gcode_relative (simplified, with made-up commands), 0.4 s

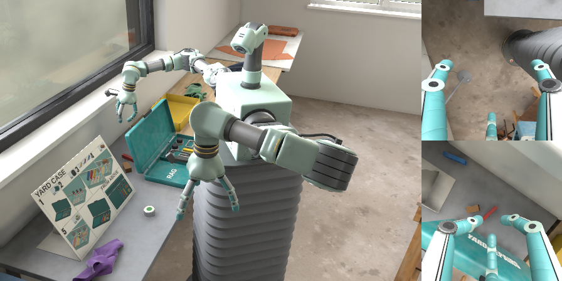R 434 -550 232, 24 3 -97, -48 -87 -14, 36, tips 0 -27 146, 23 13 146, -22 13 146. L 270 362 447, 0 0 -100, 0 -100 0, 142, tips 0 82 147, 71 -41 147, -71 -41 147. Base. Camera 470 1083 1079, -24 -82 -52, -97 26 4

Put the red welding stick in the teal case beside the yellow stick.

T1 G91 G1 X-11.1 Y1.6 Z-103.4 A0.2 B9.8 C-12.0 S36.7
